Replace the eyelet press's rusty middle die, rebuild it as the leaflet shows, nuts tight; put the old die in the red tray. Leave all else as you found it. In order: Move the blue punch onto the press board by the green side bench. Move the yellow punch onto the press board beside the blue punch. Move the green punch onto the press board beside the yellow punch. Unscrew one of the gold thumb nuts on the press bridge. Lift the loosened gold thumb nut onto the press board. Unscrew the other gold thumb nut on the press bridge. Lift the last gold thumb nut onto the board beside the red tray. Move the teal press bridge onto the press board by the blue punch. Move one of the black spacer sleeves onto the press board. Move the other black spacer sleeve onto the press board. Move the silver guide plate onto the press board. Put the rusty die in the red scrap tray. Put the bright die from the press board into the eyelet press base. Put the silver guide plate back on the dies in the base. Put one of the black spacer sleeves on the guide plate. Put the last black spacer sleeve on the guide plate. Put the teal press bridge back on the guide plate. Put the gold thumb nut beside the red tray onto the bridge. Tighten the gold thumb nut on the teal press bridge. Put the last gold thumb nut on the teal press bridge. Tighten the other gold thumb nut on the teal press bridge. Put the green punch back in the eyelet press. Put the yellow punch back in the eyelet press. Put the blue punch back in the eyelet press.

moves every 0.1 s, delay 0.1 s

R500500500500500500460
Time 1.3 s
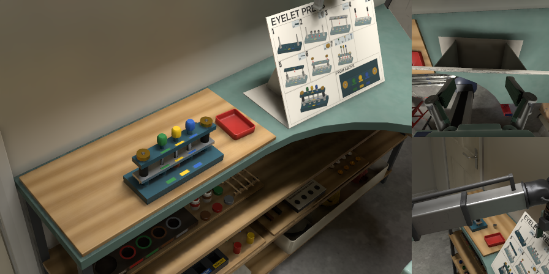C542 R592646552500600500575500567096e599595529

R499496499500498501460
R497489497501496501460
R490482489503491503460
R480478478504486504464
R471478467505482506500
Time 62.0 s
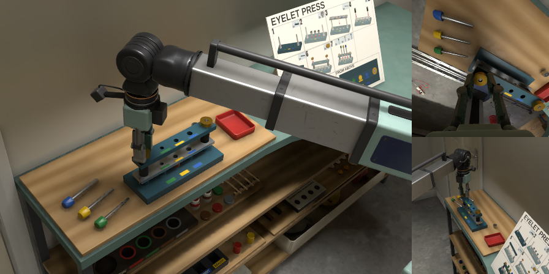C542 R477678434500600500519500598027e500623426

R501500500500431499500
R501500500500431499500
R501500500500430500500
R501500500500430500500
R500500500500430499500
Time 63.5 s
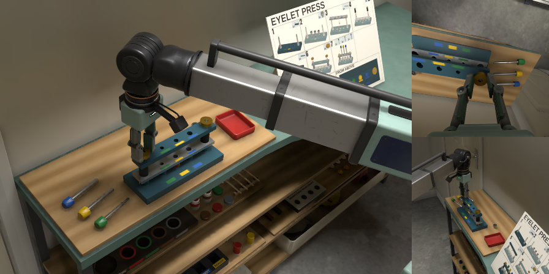C542 R477678434500600500445500416027e500623426

hold
hold
R500500500500500500511
hold
hold
hold
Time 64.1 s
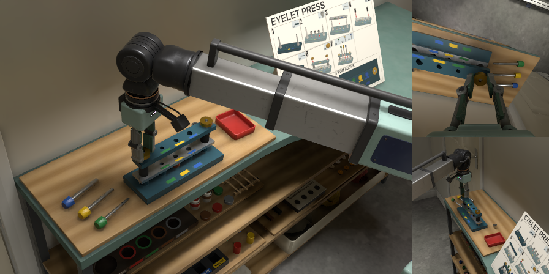C542 R477678434500600500448500415031e500623426

hold
hold
R500500500500511500500
R500500500500532500500
R500500500500552500500
R500500500500563500500
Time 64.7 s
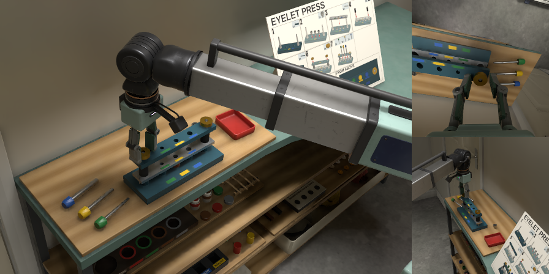C542 R477678434500600500438500421038e500623426

R500500500500568500500
R500500500500569500500
R500500500500570500500
R500500500500569500500
R500500500500569500500
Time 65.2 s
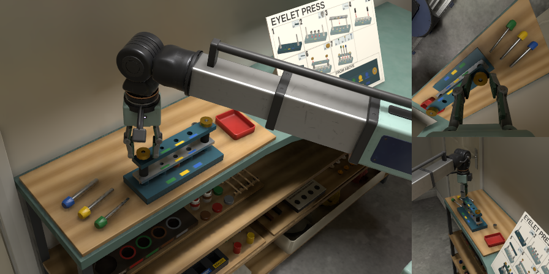C542 R477678434500600500400500503038e500623426

R500500500500569500500
R500500500500570499500
R500500500500570499500
R500500500500570500500
R500500500501570500500
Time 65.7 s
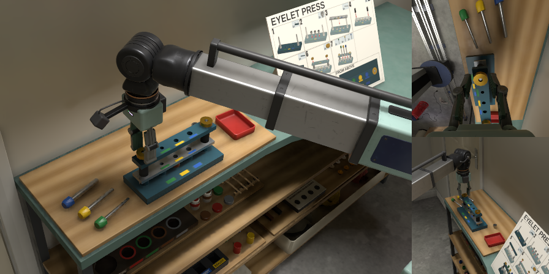C542 R477678434500600500455500589038e500623426

R500500500501569500500
R500500500500569500500
R500500500500569500500
R500500500500570500500
R500500500500570500500
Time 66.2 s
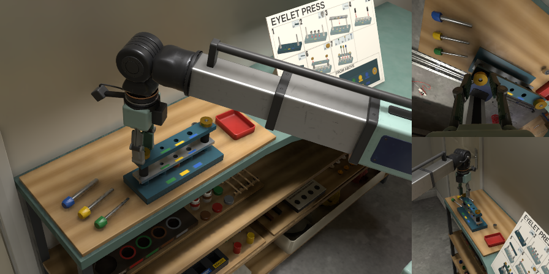C542 R477678434500600500540500592038e500623426

R500500500500570500500
R500500500500570500500
R500500500500569500500
R500500500500569500500
R500500500501569500500
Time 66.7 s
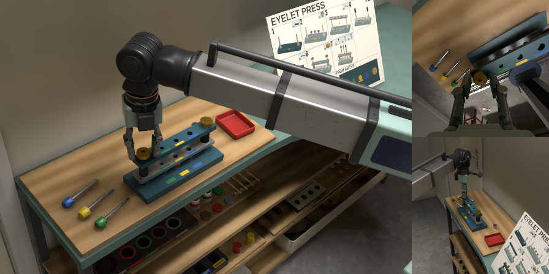C542 R477678434500600500599500517038e500623426

R500500500501570500500
R500500500500570500500
R500500500500570500500
R500500501500570500500
R500500500500558500500
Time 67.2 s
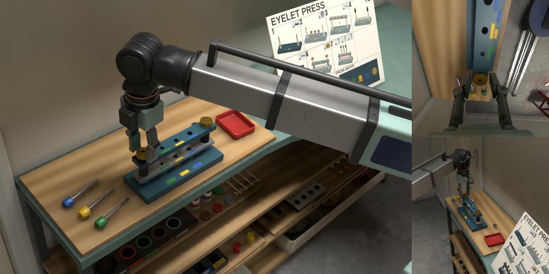C542 R477678434501600500569500427038e500623426

R500500500500537500500
hold
hold
hold
hold
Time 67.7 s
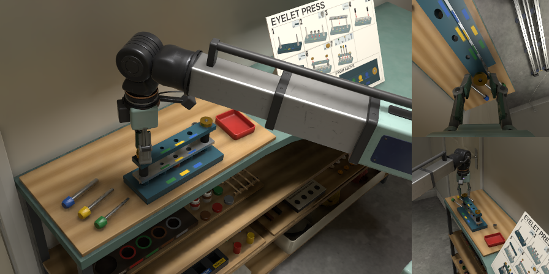C542 R477678434500600500524500403038e500623427

R500500500500500500480
hold
hold
hold
R500500500500496500500
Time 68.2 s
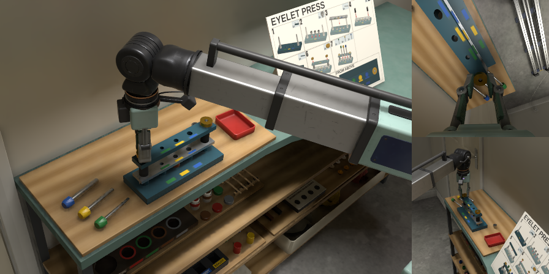C542 R477678434500600500523500403027e500623426

R500499500500477500500
R500499500500455500500
R500499500500438500500
R500499500500430500500
R500499500500427500500
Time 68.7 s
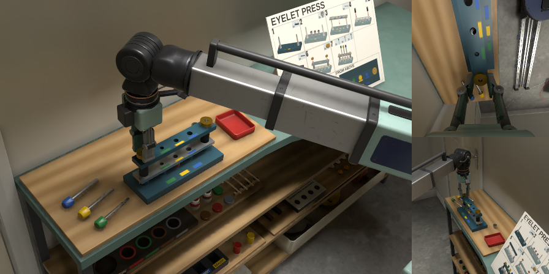C542 R477678434500600500567500425027e500623426

R500499500500426500500
R500499500499426500500
R500499500499426500500
R500499500499426500500
R500499500500426500500
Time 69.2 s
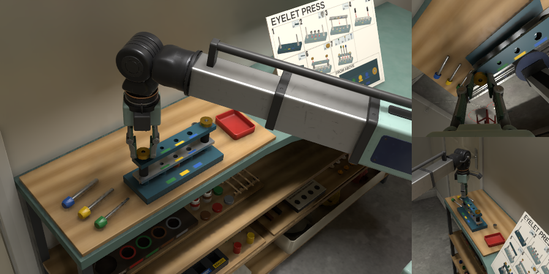C542 R477678434500600500598500519027e500623426

R500499500500426500500
R500499500500426500500
R500499500500426500500
R500499500500426500500
R500499500500426499500
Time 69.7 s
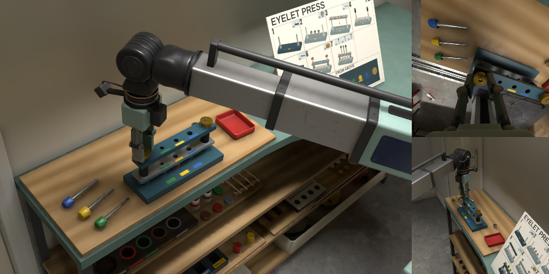C542 R477678434500600500533500594027e500623426

R500499500500426499500
R500499500500426499500
R501499500500426500500
R501499500499426500500
R500499500499426499500
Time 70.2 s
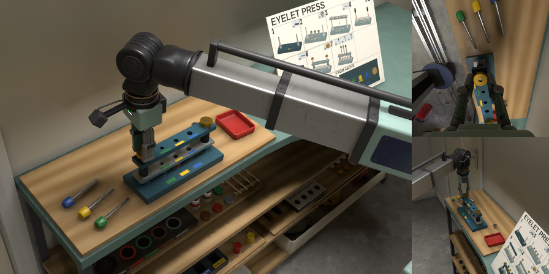C542 R477678434500600500435500576027e500623426

R500499500500426499500
R500499500500426499500
R500499500500426500500
R500499500500426500500
R500499500500426499500
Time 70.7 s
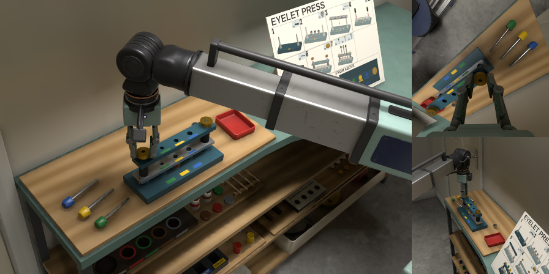C542 R477678434500600500402500482027e500623426

R500499500500430499500
R500498500500450499500
R500497500499472500500
hold
hold
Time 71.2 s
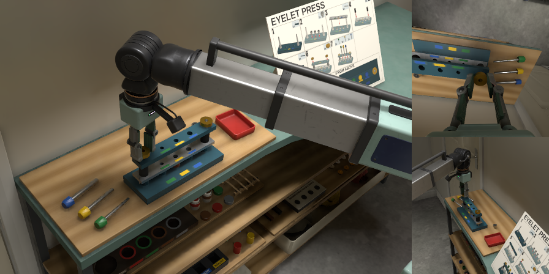C542 R477677434501600500440500420027e500622426

R500499500500499500500
hold
hold
R500496500
R500492500
R500489500
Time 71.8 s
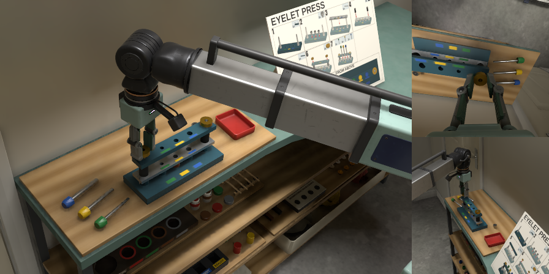C542 R477676434501600500441500419027e500622426

R500488500500504500500
R500490500500523500500
R500493500500545500500
R500496500500562500500
R500497500501570500500
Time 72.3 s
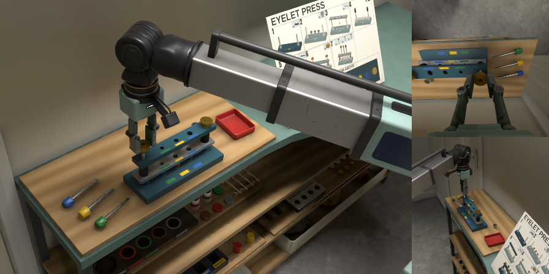C542 R477672434500600500420500440027e500618426

R500497500501573500500
R500497500501574500500
R500497500500574500500
R500497500500574500500
R500497500500574500500
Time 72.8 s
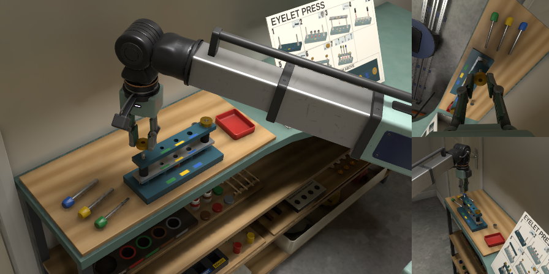C542 R477671434500600500407500538027e500617426

R500497500500574500500
R500497500500574500500
R500497501500571500500
R500499506500554500500
R500502513500535500500
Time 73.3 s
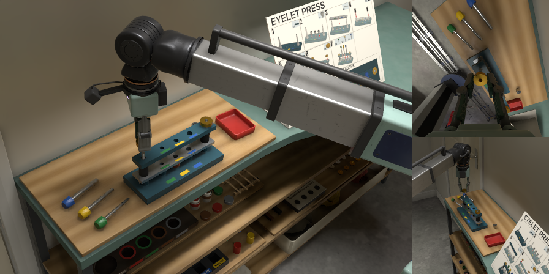C542 R477670435500600500484500599027e500616426

R499506524500523500500
R499510533500520500500
R498513540500521500500
R499515545501523500500
R498517546501524500500
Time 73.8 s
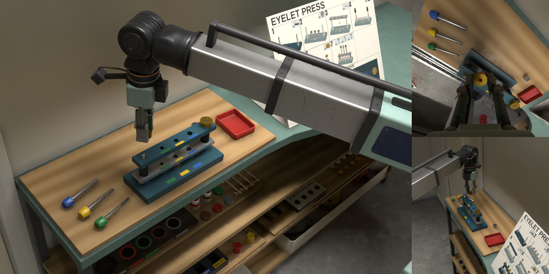C542 R477673446500600500520500598027e499618435

R499519547501524500500
R499521545500524500500
R499523545500524500500
R499526543500524500500
R498529541501524500500
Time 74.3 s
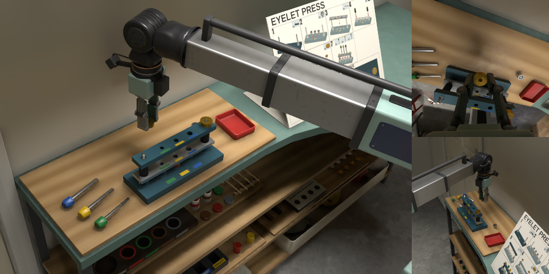C542 R477682465500600500552500586027e499625452

R499533537501524500500
R499536532501524500500
R500538524500523500500
R500537517500520500500
R500530509500514500500
